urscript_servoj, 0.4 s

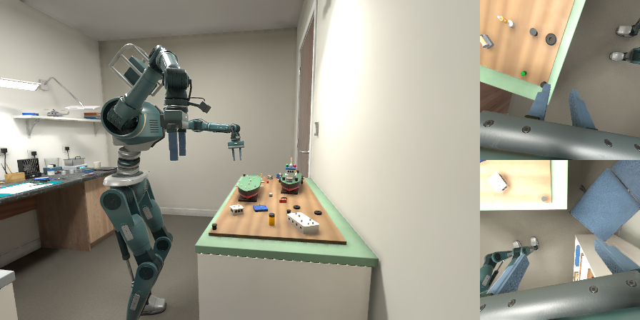R joints 138 15 122 86 32 61 109, 356 -579 265, 0 0 -100, 0 -100 0, 110. L joints 85 41 -90 72 -89 79 -65, 578 253 142, 7 -12 -99, -99 11 -9, 32. Torso joints 464. Base. Camera 488 -1226 330, 7 99 -13, 100 -7 0
servoj([2.4065, 0.2637, 2.1364, 1.5085, 0.5555, 1.0715, 1.9047]) # right
rq_move(0) # right
servoj([1.4887, 0.7116, -1.5664, 1.2572, -1.5494, 1.3801, -1.1428]) # left
rq_move(180) # left
set_torso([0.464])
set_base([0.000, 0.000, 0.0000])

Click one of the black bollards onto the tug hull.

servoj([2.4056, 0.2646, 2.1369, 1.5082, 0.5557, 1.0717, 1.9047]) # right
servoj([1.3833, 0.6196, -1.5509, 0.9751, -1.5293, 1.2582, -0.8256]) # left
